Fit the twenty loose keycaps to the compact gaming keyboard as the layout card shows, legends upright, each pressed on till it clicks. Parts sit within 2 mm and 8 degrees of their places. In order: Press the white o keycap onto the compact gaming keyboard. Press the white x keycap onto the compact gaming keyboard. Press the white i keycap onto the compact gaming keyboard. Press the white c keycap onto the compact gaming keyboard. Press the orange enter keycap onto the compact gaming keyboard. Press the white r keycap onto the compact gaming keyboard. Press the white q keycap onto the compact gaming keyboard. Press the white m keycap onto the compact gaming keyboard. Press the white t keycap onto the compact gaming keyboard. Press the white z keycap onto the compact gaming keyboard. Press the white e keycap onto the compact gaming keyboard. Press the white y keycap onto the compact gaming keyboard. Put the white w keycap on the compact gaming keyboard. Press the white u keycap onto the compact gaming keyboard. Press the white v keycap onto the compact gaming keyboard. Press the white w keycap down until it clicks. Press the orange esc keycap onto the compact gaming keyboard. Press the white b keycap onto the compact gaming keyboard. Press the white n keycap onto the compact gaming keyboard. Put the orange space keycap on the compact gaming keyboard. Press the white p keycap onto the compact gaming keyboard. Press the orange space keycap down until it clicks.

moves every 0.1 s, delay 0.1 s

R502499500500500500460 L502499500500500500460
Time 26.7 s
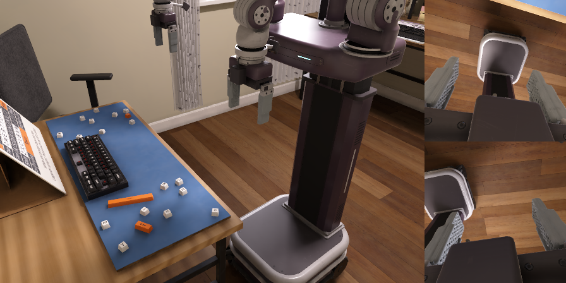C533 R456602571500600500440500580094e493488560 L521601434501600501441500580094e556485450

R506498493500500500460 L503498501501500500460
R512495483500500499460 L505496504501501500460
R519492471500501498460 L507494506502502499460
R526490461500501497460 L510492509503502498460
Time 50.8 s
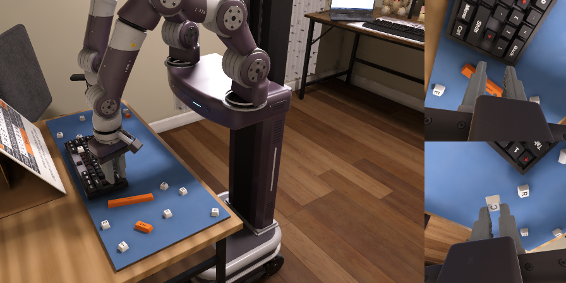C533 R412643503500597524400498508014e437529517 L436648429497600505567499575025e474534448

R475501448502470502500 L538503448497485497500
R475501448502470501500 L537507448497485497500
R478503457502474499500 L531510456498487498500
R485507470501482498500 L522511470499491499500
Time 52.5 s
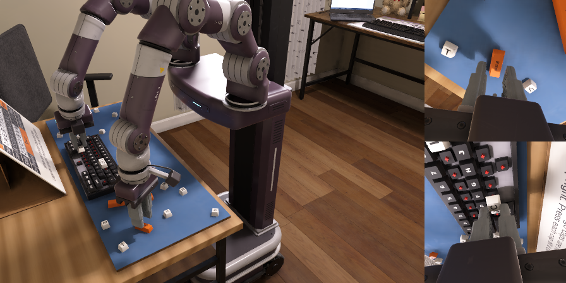C533 R396645472486596523414500449014e434544501 L457653398500600500541500591025e484539430

R499508503 L500508502
R500508502 L501507502
R501508501 L501506501
R501507501 L501504501
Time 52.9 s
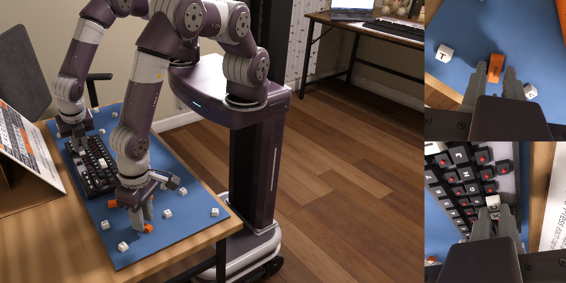C533 R396649473486596523414500449014e433546500 L457657399501600500540500592025e482541429

L500503501
hold
R500501501
R500499501500500500510 L500499501500500500487
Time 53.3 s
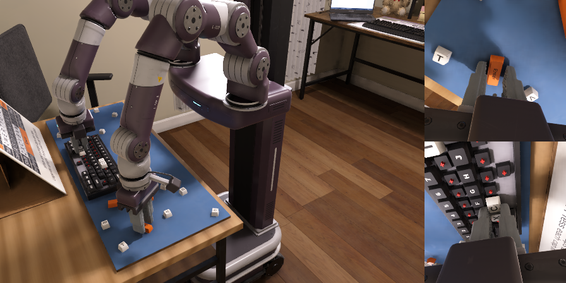C533 R396649473485596523414499449015e433547500 L457658399501600500540500591025e482542428

hold
hold
hold
R501497502 L500497501
R501491505498502500500 L500487502
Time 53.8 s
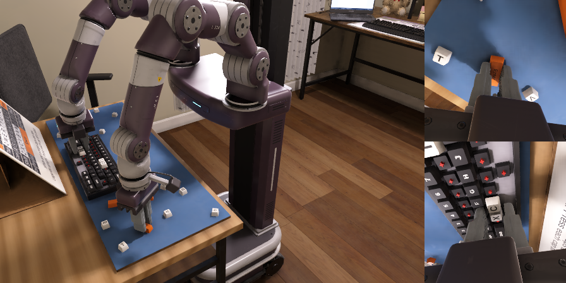C533 R396649473485596523414499449025e433547500 L457658399501600500540500592015e482542429

R501485511496505499500 L497476505500502500500
R503488523492511499500 L486472518500508500500
R504494533488516498500 L474475531500514500500
R505497538486518497500 L467483538500518500500
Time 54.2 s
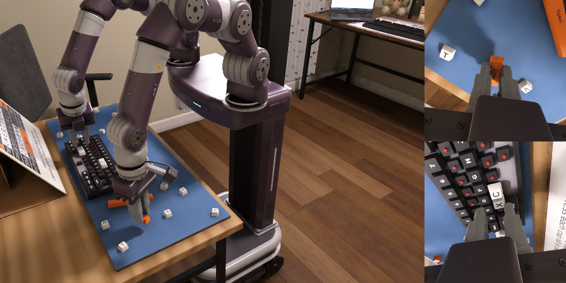C533 R397645477488598518410497456025e433541505 L454651402500600500545500589015e483537433

R505498538486519496500 L464490541501519500500
R505499538487520496500 L463496542501520501500
R504499538488520495500 L463499542501520501500
R505501540491520495500 L464500542501520501500
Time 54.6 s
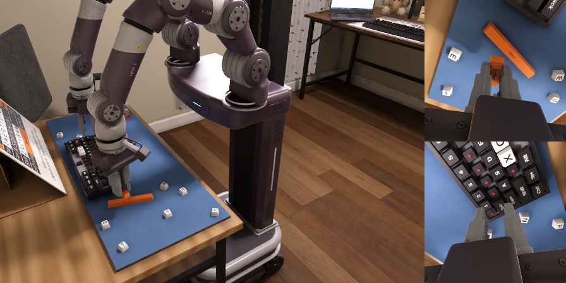C533 R399645493495600500402495483025e431531519 L440646418501600499567500574015e476534444

R505504540493519496500 L465501540501519500500
R504510527496513498500 L473505531500514501500
R502515512 L484508520500509501500
R501511503501501499500 L493506509
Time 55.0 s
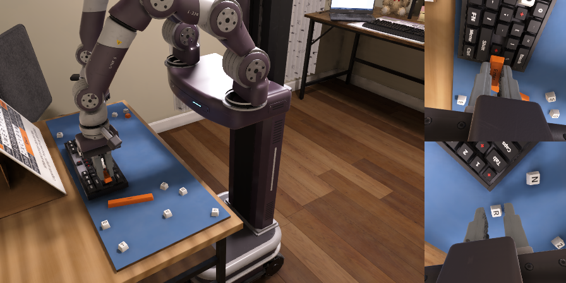C533 R401647508499599489400500509025e429529530 L427647434501600499584500555015e469536452

hold
hold
R502499500 L501499500500501500500
hold
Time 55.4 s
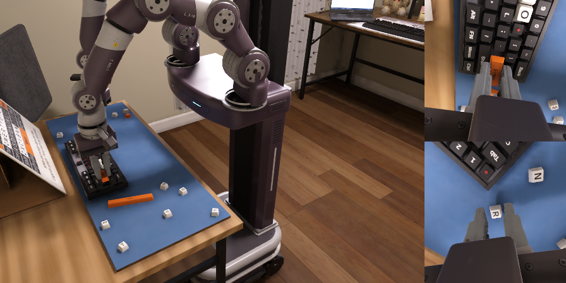C533 R400650508499599490400500510025e427531530 L425649436500600500586500552015e467537453

hold
hold
hold
L502499501
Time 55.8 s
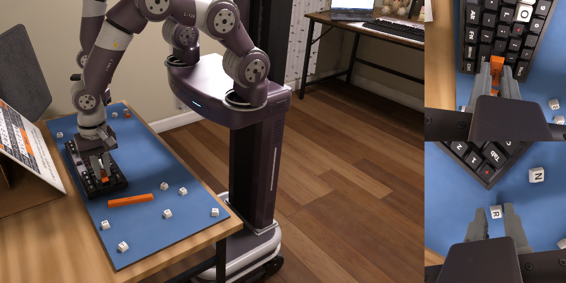C533 R401651508499599490400500510025e427531529 L425649436500600500586500551015e467538453

L502499500
hold
R501499500 L501499500
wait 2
R501503500 L501503501
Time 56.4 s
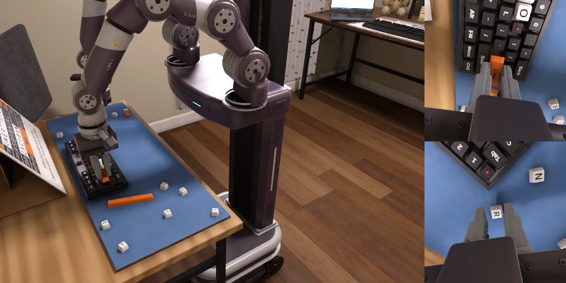C533 R401650508499599490400500510025e427531529 L425649436500600500586500551015e467537453

R502507499500501501500 L500507501
R501509499 L500509501
R501508500 L500509500
R501506501 L501508500
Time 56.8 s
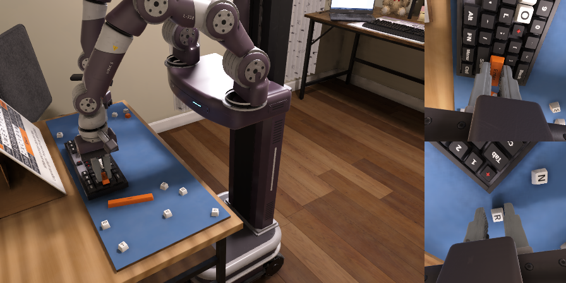C533 R401653508499599490401500510025e426533528 L425651436501600500586500551015e466539453

R501504501 L501507500
R500502500
R500501500
L501501500
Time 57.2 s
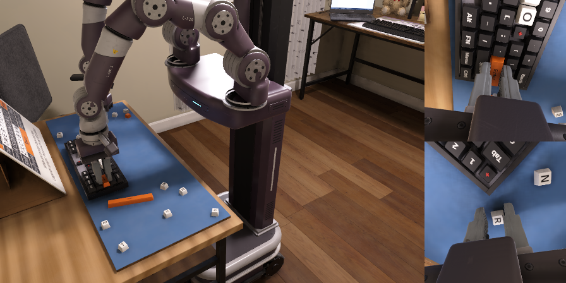C533 R401655508499599490401500510025e425535528 L425653436500600500586500551015e465541453

R501500500500500500487 L501499500499500500510
R501499500
hold
hold
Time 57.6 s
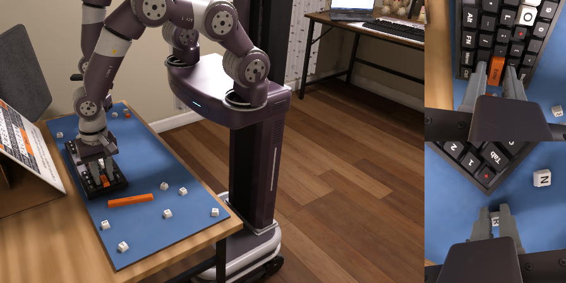C533 R401656508499599490401500510014e425535528 L425653436501600499586500551025e465540453

R501497500 L502497501
R501485500500501500500 L505490499500498501500
R501472498500504499500 L511484497500496501500
R501469492501518499500 L526486492501492501500
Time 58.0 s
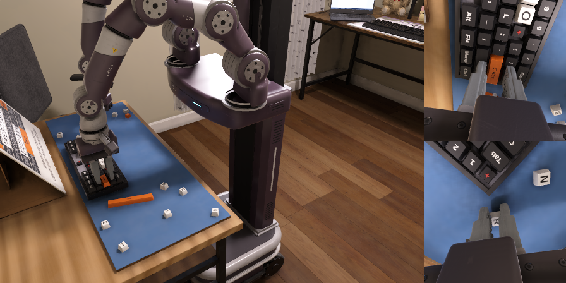C533 R401653508499599490401500511014e426533528 L425651436500600499585500552025e466539453

R502475486502533498500 L540493487501487502500
R503486481503542497500e507494495 L546498485501484502500e522484487
R503495479503545498500 L547500484501484502500
R504499480503546499500 L547500484501484502500
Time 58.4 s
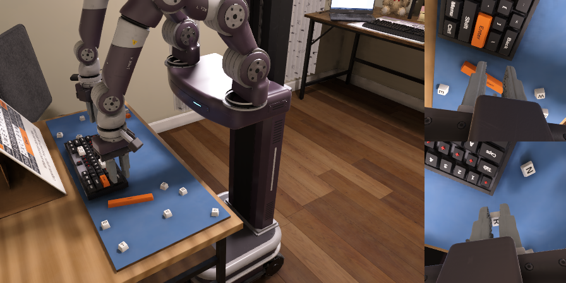C533 R401643503498600493413502549014e432527527 L439648431497600500576502565025e475532450

R504499481503547499500 L548500485501484501500
R504499481502547500500 L548499485501484501500
R503500481502546501500 L547499485501484501500
R503500481502546502500 L548500485502484501500
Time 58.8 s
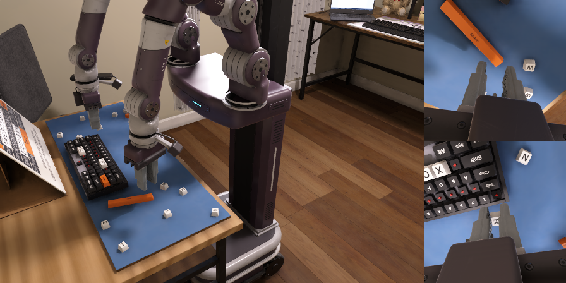C533 R403643494497600500463499593014e433529521 L459648424494600501558503581025e486527444

R503499481502547502500 L548501486503484500500
R504499481502547503500 L548502486504484499500
R504500481501547504500 L548503486504484499500
R504502480500547504500e501507483 L548506485502484500500e515501492
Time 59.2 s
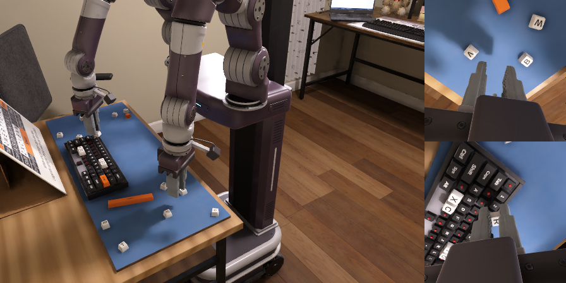C533 R404643486495600506530495595014e435532514 L478648418492600504538499593025e498526438

R503503481499545504500 L545508486501485500500e526507486
R502505485498535504500 L534510489499489500500e520507487
R502506491498523503500 L522510493497493500500
R501503496499512501500 L511505497
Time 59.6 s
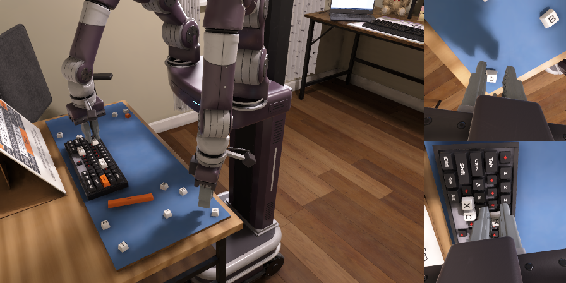C533 R405645478495599510580499560014e435536508 L495651412489599505518497598025e509528433

L504501500498499499500
hold
hold
hold
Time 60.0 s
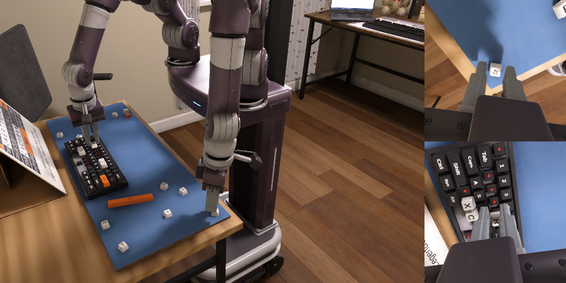C533 R405646476495599509586500551014e435537507 L498653411490599501515500599025e510529432

hold
R500499502 L499499501
L499499502
R499500502
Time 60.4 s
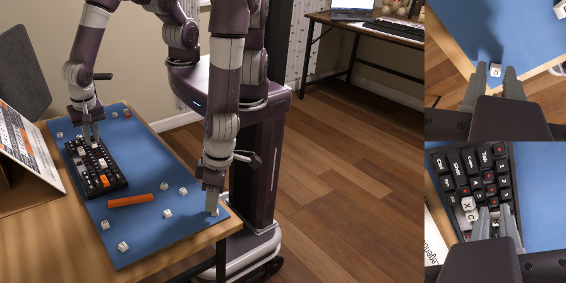C533 R405645477495599509586500552014e435537507 L498653411490600501515500599025e510529432

hold
L500499501
hold
R501501501 L499501502500499501500
R501505500499500500500 L499505503500497501500
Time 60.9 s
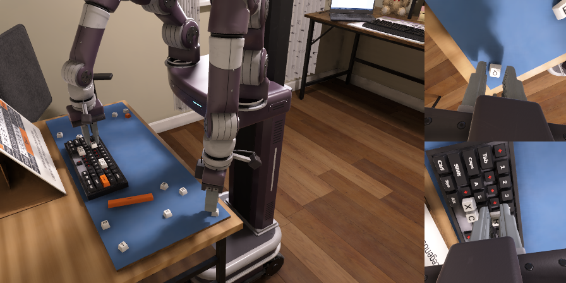C533 R405646477495599509586500552014e435537507 L498653411490600501515500599025e510529432

R500508500 L499507502500497500500
R500509501 L499508502500498500500
R500509501 L499507501
R501508502 L500505501
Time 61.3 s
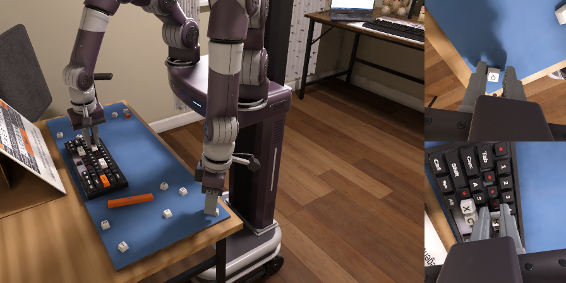C533 R405649476495599509586500552014e434539506 L497656411490599501512500599025e509532431

R500506502
L500501501
R500503502
R500501502
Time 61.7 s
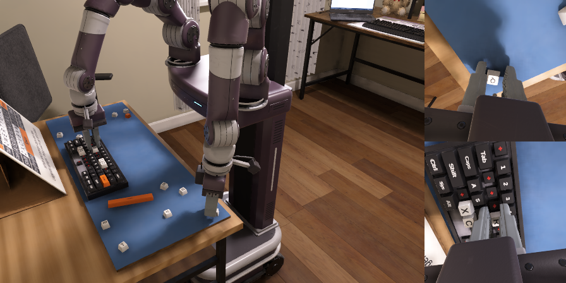C533 R405650476495600508586500552014e434540506 L497658412489599501512500599025e509534431

R500499502500500500511 L500499501500500500487
L500499501
hold
hold
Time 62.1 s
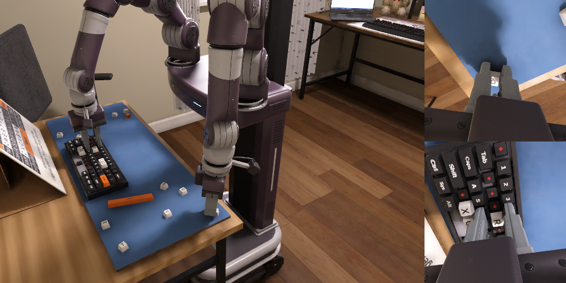C533 R405650476495600508586500552025e434539506 L497658411489599501512500599015e509534431

R501494502500499500500 L499492503501500500500
R501487506500497500500 L497479504503499499500
R502486516501489499500 L486472512504497498500
R504490530501478497500 L470475526505494497500
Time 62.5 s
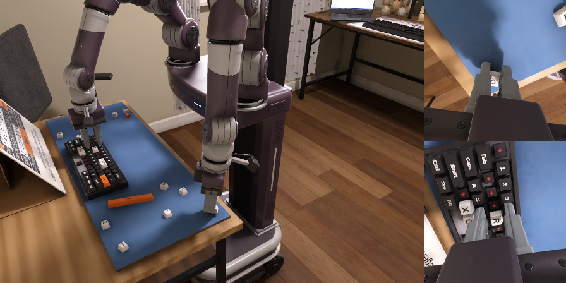C533 R405648477495600508585500553025e435538507 L496654412490599503511498599015e509530432

R505495540501471495500 L456482535504492496500
R505498543501469495500 L450488538502491497500
R506499542501469495500 L449493538500491498500
R507499542501468495500 L449496538499491499500
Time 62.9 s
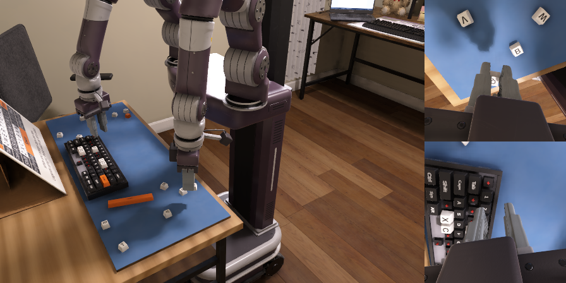C533 R407645492497600508559495581025e435531516 L481646424496600506500494600015e497523440

R507499543501468495500 L448498538498491501500
R506499543501468495500e493490519 L447498538497490503500e484501516
R506499543501469495500 L447498538497490504500
R506499542500469495500 L446498538497490505500
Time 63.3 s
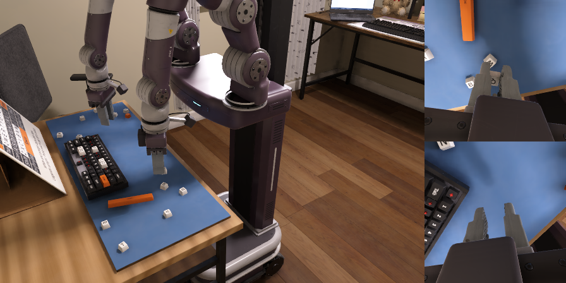C533 R410645509500600508516492598025e433526524 L460646440496600501487498599015e484523452

R507500542500468495500 L446499539498491505500
R507500543500468495500 L448499539500491504500
R506501543500469496500 L448499539501490503500
R506502542499469496500 L448499539501490502500
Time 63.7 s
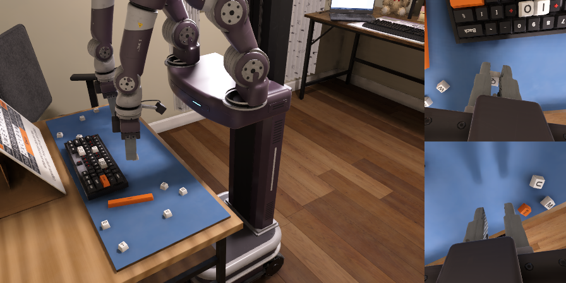C533 R412645527504600508469494595025e431524534 L438646455492600496473502596015e474526465

R507503542499468495500 L448499538500491502500
R507505542499468494500 L449499538501491501500
R506508536500473496500 L449499538501490501500
R503509524500481499500 L448499538501490502500
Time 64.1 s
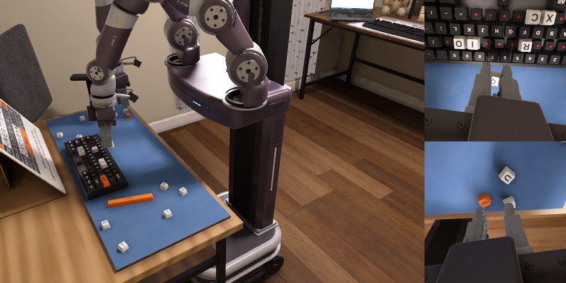C533 R415647545508599507430500572025e427523545 L417646471492600494460502592015e464533475

R502506512500490501500 L456502533501492502500
R501502504 L470506523502495502500
L484507513501497502500
R501499500
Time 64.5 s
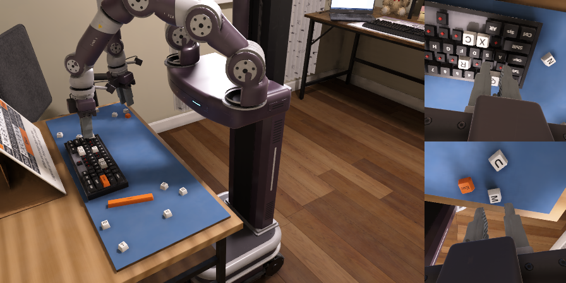C533 R416651552507599508418501558025e425526549 L399647485492599494450501586015e456543483

hold
hold
hold
hold
hold
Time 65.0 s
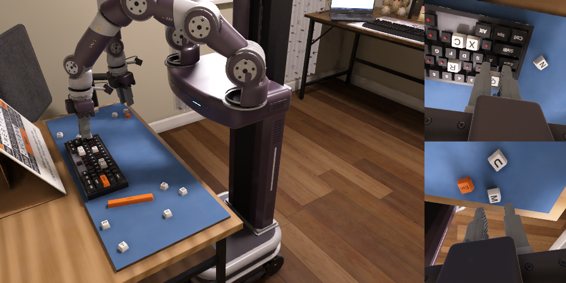C533 R416651552507599509418500558025e425526549 L397648486491599494449500586015e455544483

R502499498 L501499499
L501499498
hold
hold
hold
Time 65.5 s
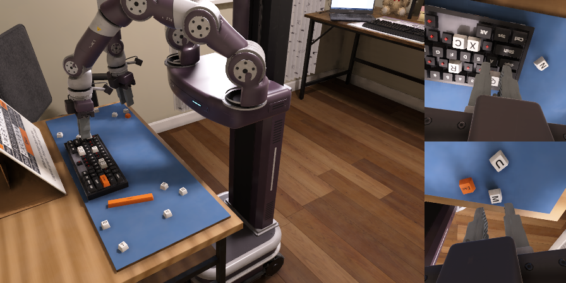C533 R416650552507599509418500558025e425526548 L397648486491599494449500586015e455544483

R501503501 L502504500
R501507502 L503509499
R501508502500499500500 L502511499
R501507501 L502509499
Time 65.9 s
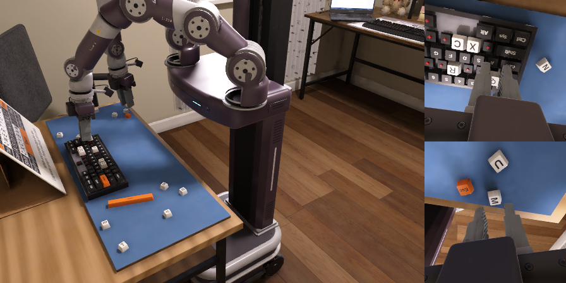C533 R416653552507599509418500558025e424527549 L398651486491599494449500586015e454545483

R501506500 L501507500
R501504500 L501506500
R501502499
R501501499
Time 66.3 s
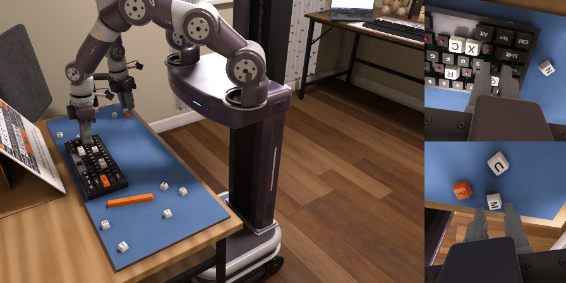C533 R416655552506599509418500557025e423530549 L398653486490599494449500586015e453547483

L502502500
R501500500500500500487 L502500500499499500510
L502499500
R501499500 L501499501500500500500
